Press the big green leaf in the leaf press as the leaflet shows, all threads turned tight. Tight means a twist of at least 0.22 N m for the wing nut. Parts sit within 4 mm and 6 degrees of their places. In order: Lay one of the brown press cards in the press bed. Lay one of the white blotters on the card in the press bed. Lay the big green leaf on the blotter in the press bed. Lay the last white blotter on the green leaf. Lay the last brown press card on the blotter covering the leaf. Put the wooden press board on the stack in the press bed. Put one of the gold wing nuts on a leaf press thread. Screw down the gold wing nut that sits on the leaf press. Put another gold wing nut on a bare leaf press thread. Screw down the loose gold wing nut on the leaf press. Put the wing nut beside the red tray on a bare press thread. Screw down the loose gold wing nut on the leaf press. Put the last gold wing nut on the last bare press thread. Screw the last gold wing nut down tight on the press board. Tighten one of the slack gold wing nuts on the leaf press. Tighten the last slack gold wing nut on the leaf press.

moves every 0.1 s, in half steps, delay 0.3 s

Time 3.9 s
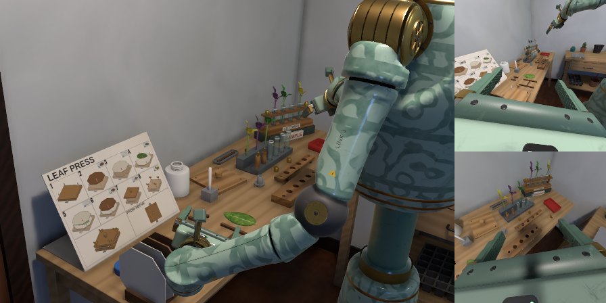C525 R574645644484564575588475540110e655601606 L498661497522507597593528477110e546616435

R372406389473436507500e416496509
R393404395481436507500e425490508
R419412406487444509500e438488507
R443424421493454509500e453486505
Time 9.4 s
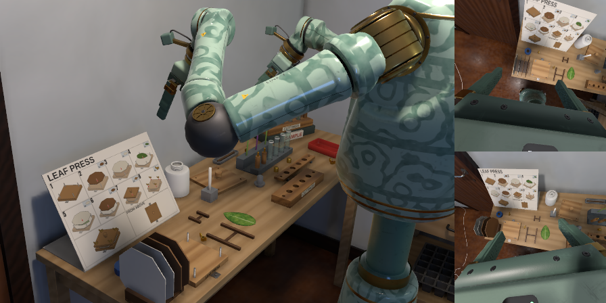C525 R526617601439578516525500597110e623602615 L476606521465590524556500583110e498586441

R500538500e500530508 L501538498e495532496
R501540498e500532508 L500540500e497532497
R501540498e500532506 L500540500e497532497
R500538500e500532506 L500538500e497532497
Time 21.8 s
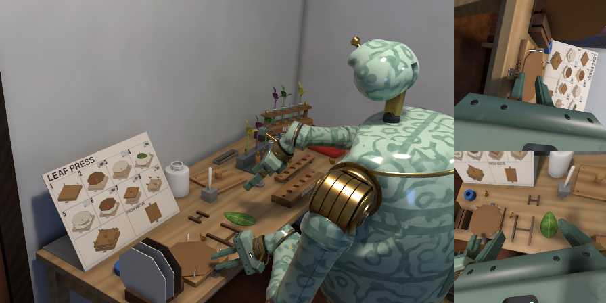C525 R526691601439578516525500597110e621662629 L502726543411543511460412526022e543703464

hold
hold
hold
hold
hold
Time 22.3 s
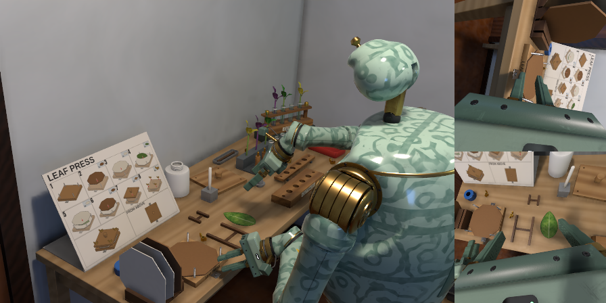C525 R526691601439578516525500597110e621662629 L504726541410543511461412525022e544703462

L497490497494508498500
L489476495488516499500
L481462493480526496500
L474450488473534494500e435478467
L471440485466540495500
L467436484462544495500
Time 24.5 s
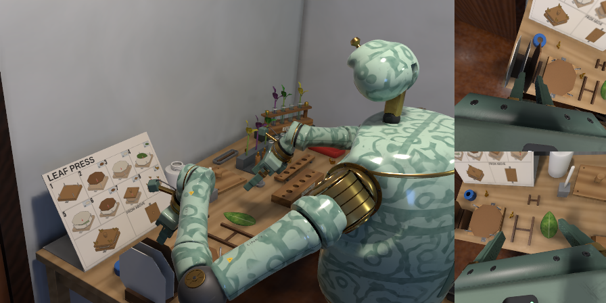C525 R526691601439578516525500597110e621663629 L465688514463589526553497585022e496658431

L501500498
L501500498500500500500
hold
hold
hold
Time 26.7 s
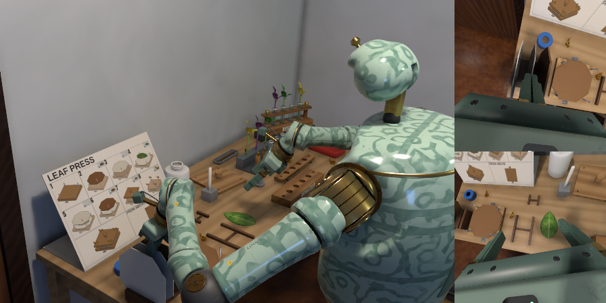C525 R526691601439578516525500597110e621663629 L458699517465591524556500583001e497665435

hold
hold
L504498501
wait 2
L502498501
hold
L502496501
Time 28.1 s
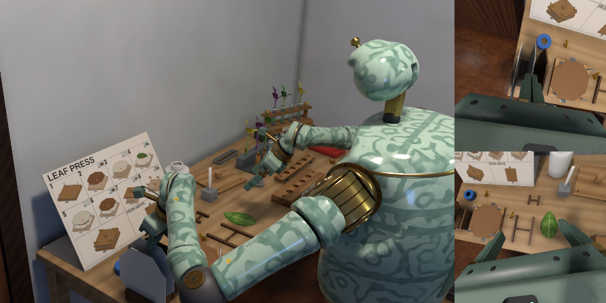C525 R526691601439578516525500597110e621663629 L459692517465590524556500583001e495661435

L499382502
L501388502502498501500
L513410512510490503500
L526442524518482503500
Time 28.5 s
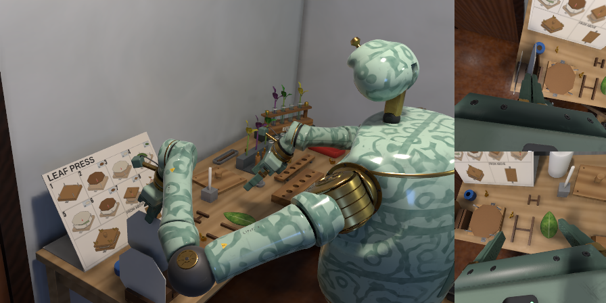C525 R526691601439578516525500597110e621663629 L459669517465590524556499583001e489649438

L542480537530472504500e501514513
L555510547540466507500e508538509
L559528550545462509500
L557536549545460509500
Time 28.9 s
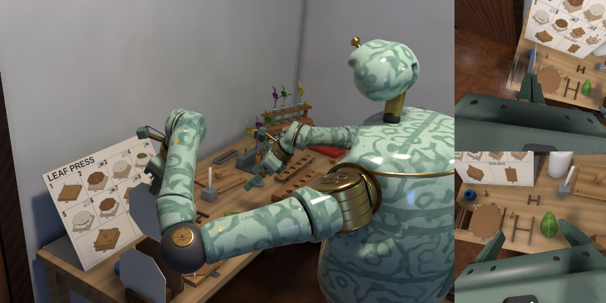C525 R526691601439578516525500597110e621662629 L464656522459586531545489588001e487644441

L550550543545460509500
L542562537545460509500
L535572531545460509500
L532578526545458509500
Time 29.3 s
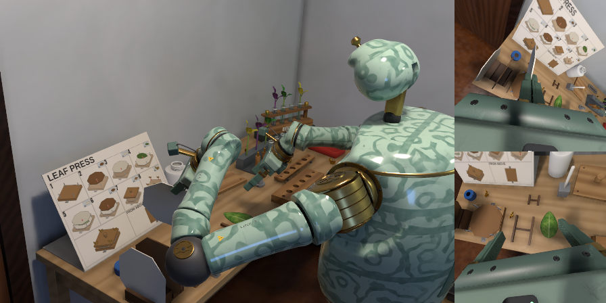C525 R526691601439578516525500597110e621662628 L476664532443570543521461590001e490656444

L531580523545458509500
L531580523545460511500
L529576521543462510500
L528574518543462510500
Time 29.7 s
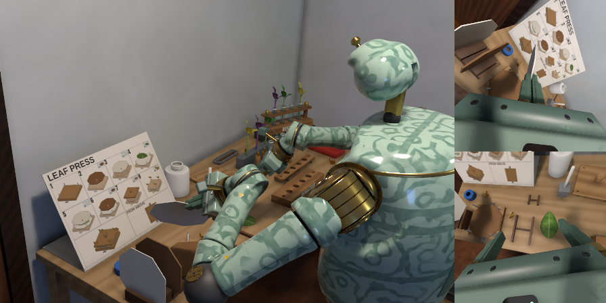C525 R526691601439578516525500597110e621662628 L483681538426551544498434575001e501676449

L528576518543462510500
L532578519543462510500e575556544
L532576518543462510500e577548551
L531574517541464508500e579542552
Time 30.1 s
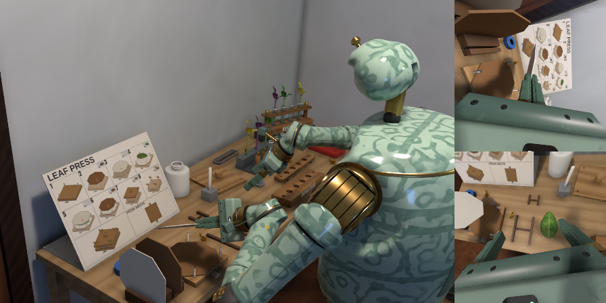C525 R526691601439578516525500597110e621662628 L489698543412533534486413547001e516691455

L524556511532472505500e565528543
L517538507522482504500
L508518502512490503500
hold
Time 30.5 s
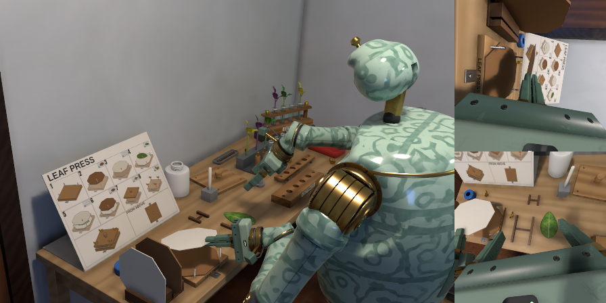C525 R526691601439578516525500597110e621663629 L495713547404520518483403516001e532700466

L500500500
hold
hold
hold
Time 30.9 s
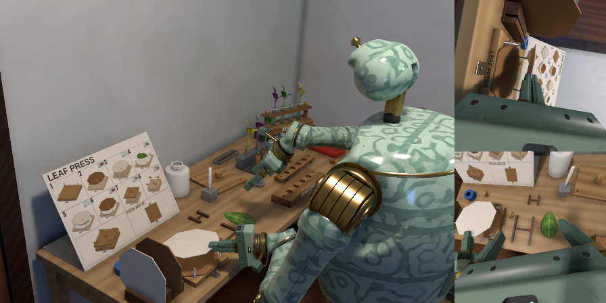C525 R526691601439578516525500597110e621663629 L496715547403517515484402511001e535701468

hold
hold
hold
L499498498
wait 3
L500504500501502498500
L498510499502502499500
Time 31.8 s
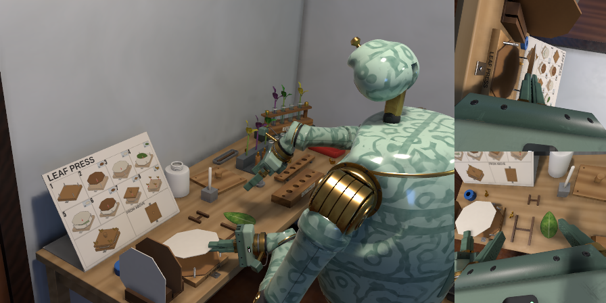C525 R526691601439578516525500597110e621663629 L496715547403517515484402511001e535700468

L498520499502502501500
L499528498502502501500
L501532498
L501532498
L500522500
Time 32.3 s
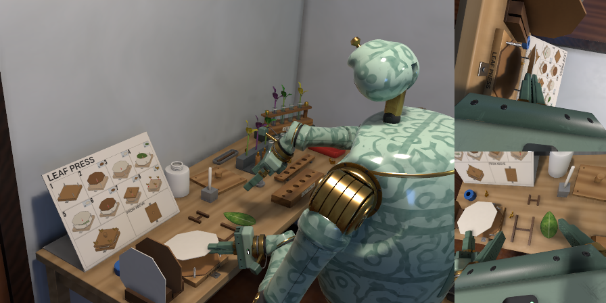C525 R526691601439578516525500597110e621663629 L495718547403518516484402510001e535700467

L500512500500500500521
hold
hold
hold
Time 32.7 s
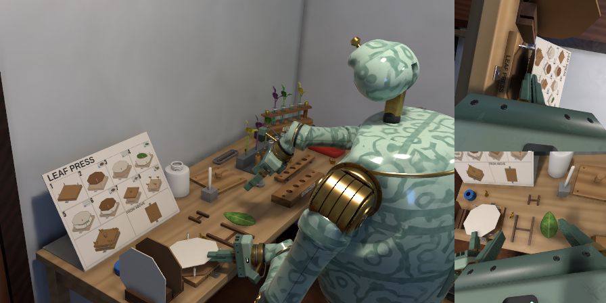C525 R526691601439578516525500597110e621663629 L495724547403517517484402510019e536701467

hold
L500500500497502495500
L500502500493502490500
L502504499487500482500
L502504499482500474500
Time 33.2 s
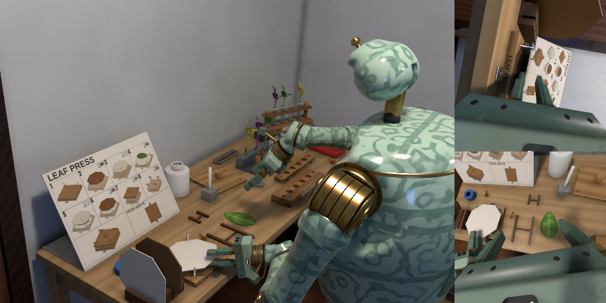C525 R526691601439578516525500597110e621663629 L495725547403518517484402510022e535701467

L502504499482500474500e497498503
L503504497486500477500
L508502494490500485500
L513500491
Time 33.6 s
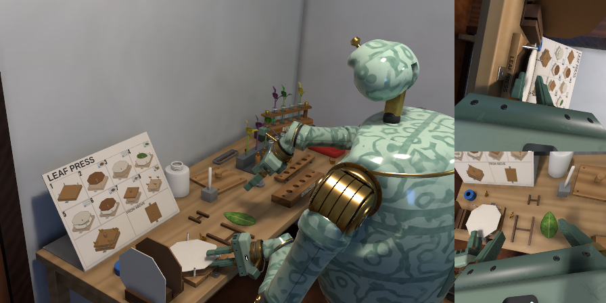C525 R526691601439578516525500597110e621663629 L495725547407534515469407520022e535701467

L526496482
L536494475500500500500
L534494474
L526494482
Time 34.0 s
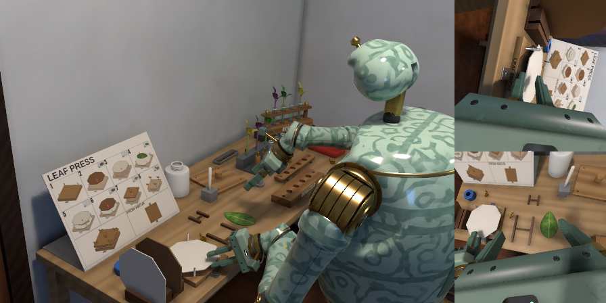C525 R526691601439578516525500597110e621662629 L497726545411543512461412525022e537701466

L513494491
L505498497
hold
hold
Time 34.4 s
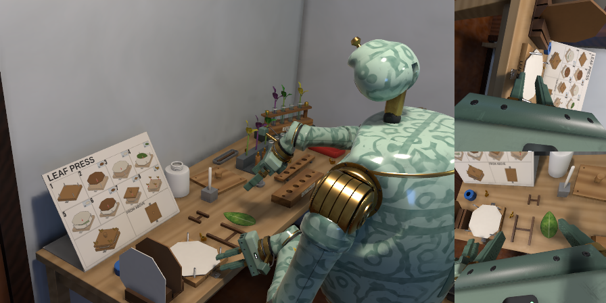C525 R526691601439578516525500597110e621662629 L504725541411543512461412526022e541703462

hold
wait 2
R496500505498506499466 L498484491
R492502514493516496500 L495466482e492498485
R487506525488526492500 L488444468e489496474
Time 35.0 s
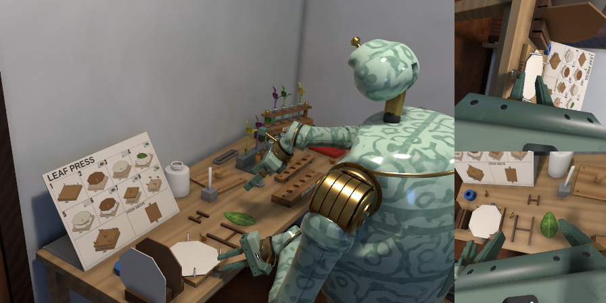C525 R526691601439578516525500597110e621662629 L504725541411543512461412525022e541703462

R481508532486534492500 L483426458498500499500e487496467
R479508538484542489500 L482428460493506502500
R478510540480546488500 L482442468491514504500
R479514538480546488500 L481462480486520504500
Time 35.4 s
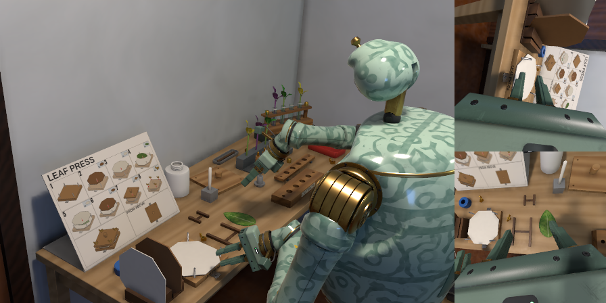C525 R523693606446582519542506591076e616662628 L502714535411544512460412526022e539702457

R483522531480546488500 L482478491482524505500
R492532521480546488500 L482484497479528507500
R499540512480544488500 L482486497477532508500
R500546506480544488500 L482488497477532506500
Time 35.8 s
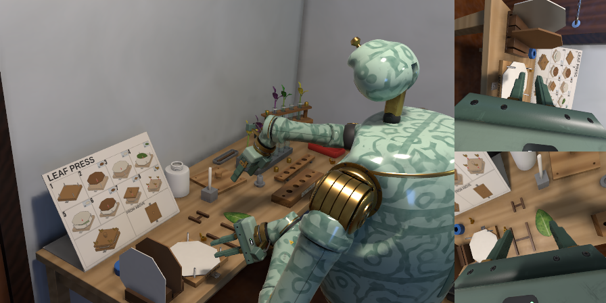C525 R519696614461589523571513570076e607661626 L498705530412543520467414540022e531698450

R501550502480546488500 L483488495479532507500e437452467
R503554503480548488500 L483488495477532506500e437446467
R504554501480548488500 L483488495477532506500
R502552501479546488500 L484488498477532506500
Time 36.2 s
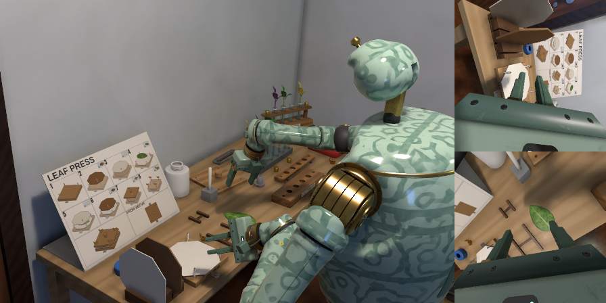C525 R519706616477595519591514540076e601663622 L494702529416543534484421559022e518690443

R502550501479546488500 L485488496477532506500
R502546501480544488500 L485488496480530505500
R501542498484540489500 L485488496480530505500
R501532498488530492500 L485488496480530505500
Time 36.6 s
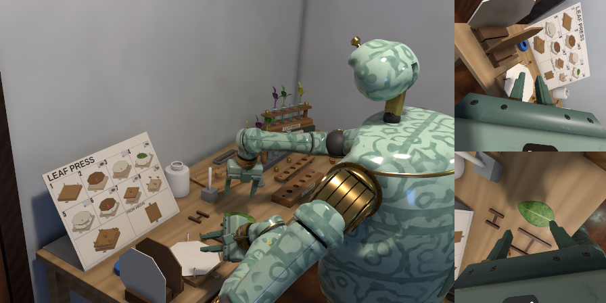C525 R519718616492599509600508504076e595665618 L491699529423545545503433574022e507678436

R500522500491520495500 L485488494477532506500
R502510501 L485488494477532506500
R502502501500502500500 L485488494477532506500
L485488494478532504500
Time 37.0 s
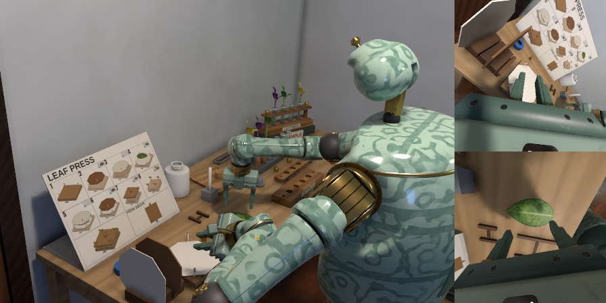C525 R519725616500600500598500480076e591666615 L487697528432550554523446581022e501666430

L485490494480532505500
R500498500500500500500 L485490494479532507500
L486488492477534506500
L486488492477532506500
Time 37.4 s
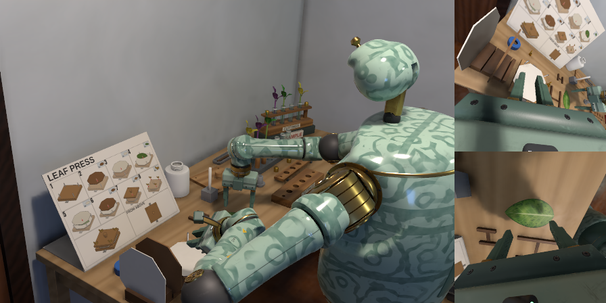C525 R519726616500600500598500479076e592667615 L484695526443557560544460580022e498655424

L486488492477532506500
L486490492477532506500
L486490492477532506500
L484490491477532506500
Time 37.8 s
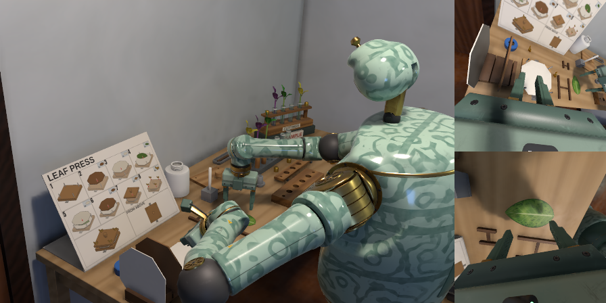C525 R519725616500600500598500479076e591666615 L481693525455565561565476573022e497646420

L486490492480530505500
L486490492480530505500
L488490492479528507500
L490492493484522506500
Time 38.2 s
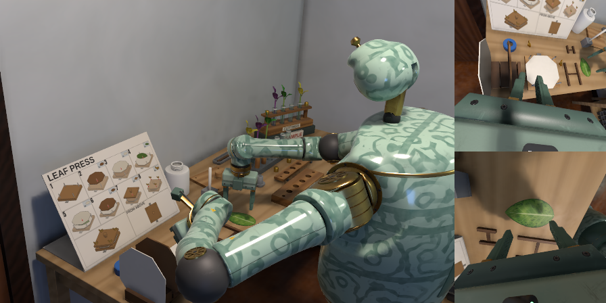C525 R519725616500600500598500479076e591666615 L477691523466573559580490559022e496640419

L493494494491516504500
L499498498496508501500
L500498500
hold
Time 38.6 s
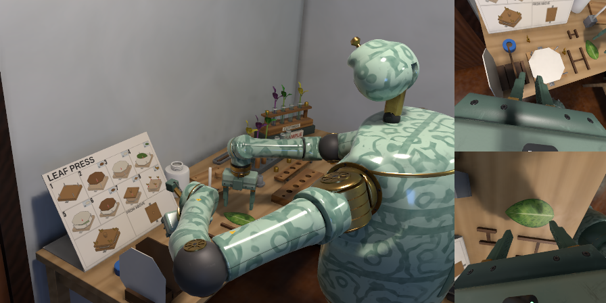C525 R519725616500600500598500479076e591666615 L475689522473579556589499545022e495637419

hold
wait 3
R503516505
R507534510
R509550513
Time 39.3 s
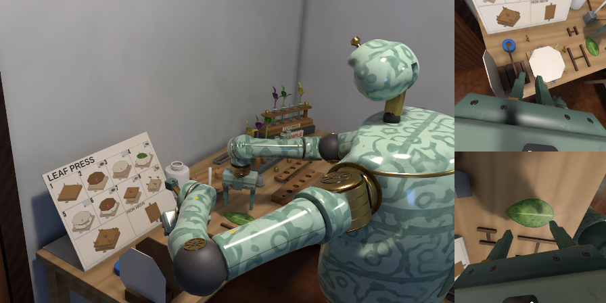C525 R519725616500600500598500479076e591666615 L475689522473579555590499544022e495637419

R508556515
R506550510
R505540504500502500500
R504524499500506500500
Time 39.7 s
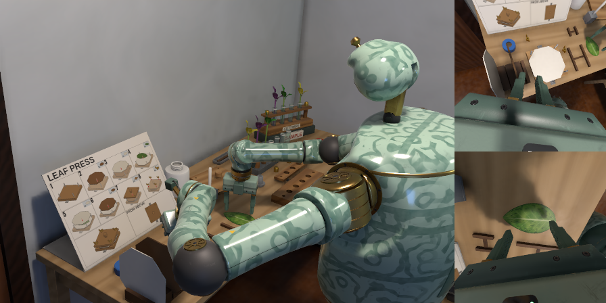C525 R520734618500600500598500479076e592670612 L475689522473579555590500544022e495637419

R509518498500510500500
R516520496500524500500
R525520493500538500500
R532520490500546500500
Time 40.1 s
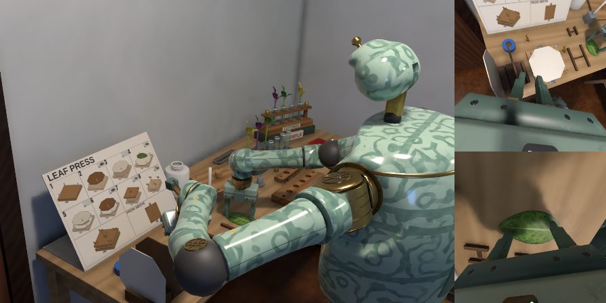C525 R521739619500600500597500477076e592671611 L475689521473579555590500544022e495637419

R534520489500550500500
R534520489500550500500
R534520489500548500500
R534520489500548500500
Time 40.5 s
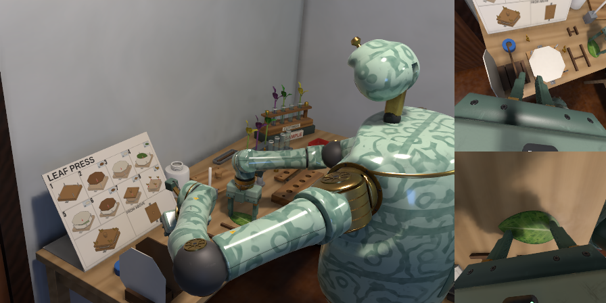C525 R524739618500600500588500452075e597673613 L475689522473579555590499544022e495637419

R534520489500548500500
R534520489500546500500
R532520488501544498500
R532520488501546498500
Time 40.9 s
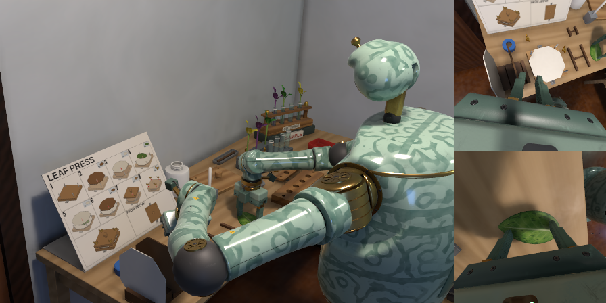C525 R530739617500600500566500425075e603674615 L475689522473579555590499544022e495637419

R534520489501548498500
R536520490501548498500
R536520490501546498500
R536520490501548498500
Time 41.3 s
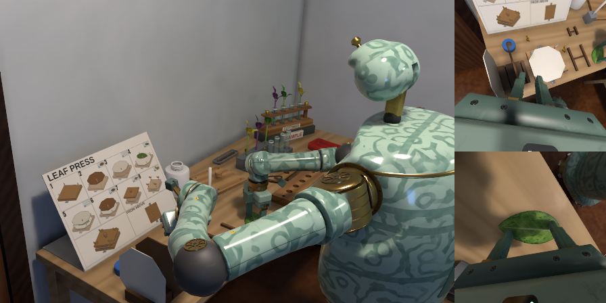C525 R535739615499600500538500407075e608675617 L475689522473579555590499544022e495637419

R536520490501548498500
R536520491501548496500
R536520490501546496500
R536520490501538496500
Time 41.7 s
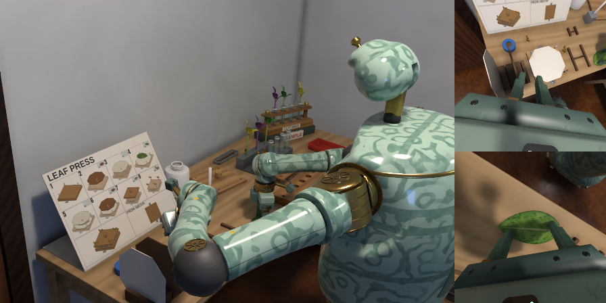C525 R541739613499600500504500400075e614676618 L475689521473579555590499544022e495637419

R536520490501526498500
R536520491501514498500
R534520491
R529516494499502496500
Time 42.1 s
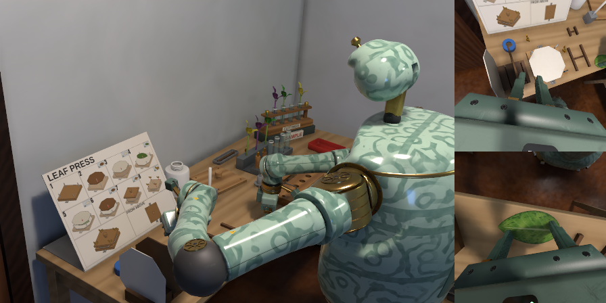C525 R546739611499600500474500403075e619677619 L475689521473579555590499544022e495637419

R522508496
R513484498
R507458498
R502446501
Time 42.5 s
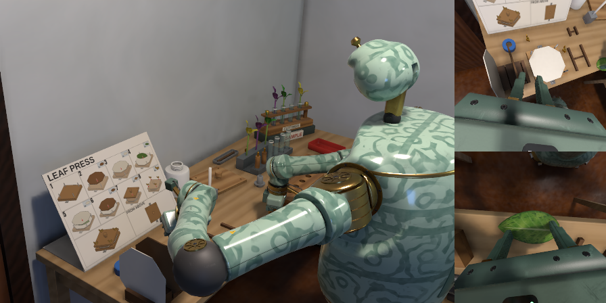C525 R550739610499600500470499405075e623676620 L475689521473579555590499544022e495637419

R502456499
R500476500
R500492500
hold
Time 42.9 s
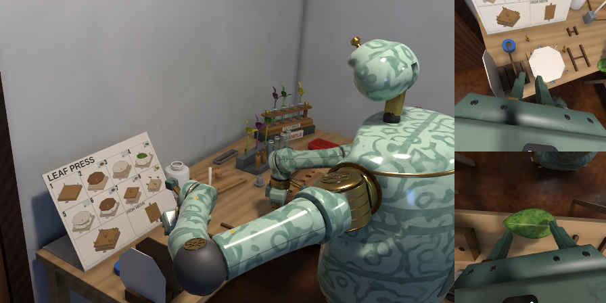C525 R552731610499600500470500405076e623672623 L475689522473579555590500544022e495637419

L501500498
hold
hold
hold
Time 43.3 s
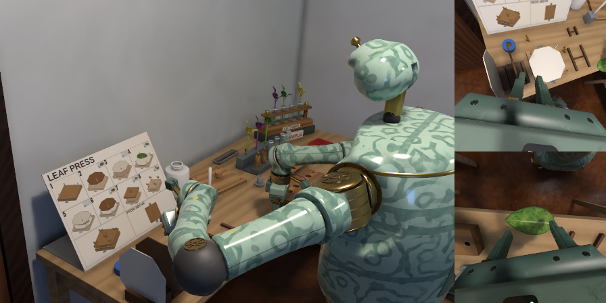C525 R552729610500600500470500404076e623672623 L475689522473579555590500544022e495637419

R504500499507494504464
R509500498514486508500
R516500496525476513500
R520500495532468518500
R524498494540462522500
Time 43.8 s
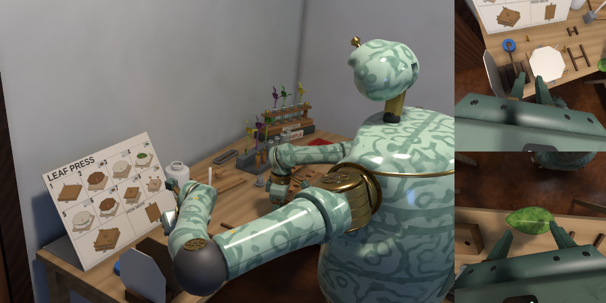C525 R552729610498600503473503404049e625672623 L475689522473579555590499544022e495637419

R524498494541462524500
R523498492541460524500
R523496492541460522500
R523494492541462524500
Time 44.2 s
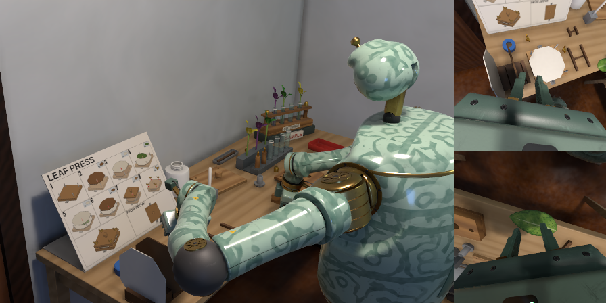C525 R557729609481595525495525403040e636673622 L475689522473579555590499544022e495637419

R522494490541462524500
R522494490541460524500
R522492490541460524500
R520492487541462524500
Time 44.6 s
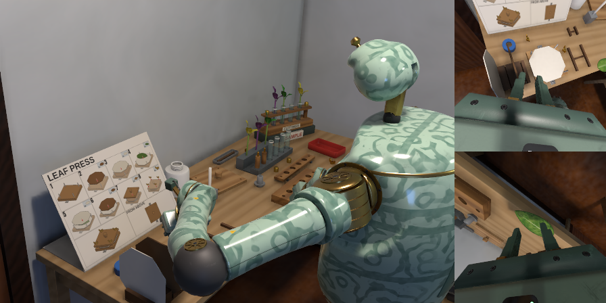C525 R562728607455579542515553416040e648671621 L475689522473579555590499544022e495637419

R521492485539464524500
R518494487539464524500
R515498485539462524500
R506514487540462522500
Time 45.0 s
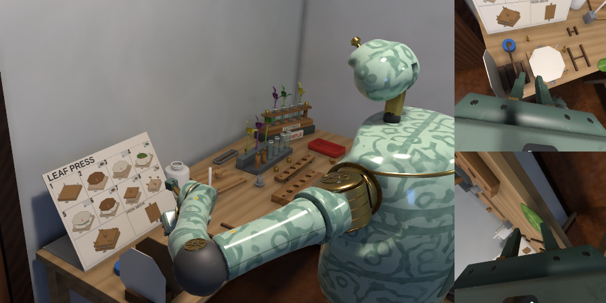C525 R566727604431556546524578442040e658668621 L475689522473579555590499544022e495637419

R494528492538464521500
R485540496536466521500e475528493
R478542498532468519500
R471532500523476515500
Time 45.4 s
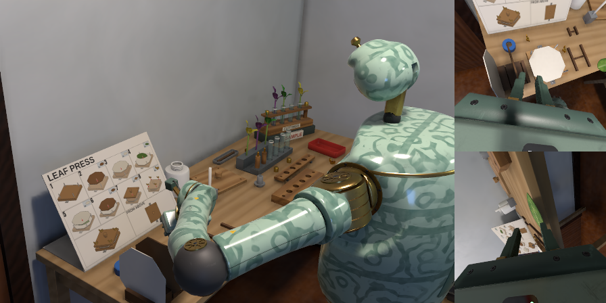C525 R569729602412531537522594473040e660668619 L475689522473579555590500544022e495637419

R466520503514486508500
R461508506507494504500
R460500507
R469498508
